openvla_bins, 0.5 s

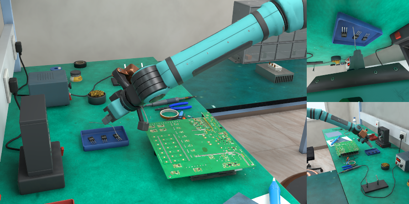R -143 55 1080, -60 46 65, -56 34 -76, 0. Camera 582, 1 -91 -42

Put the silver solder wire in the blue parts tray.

119 157 124 128 128 128 0
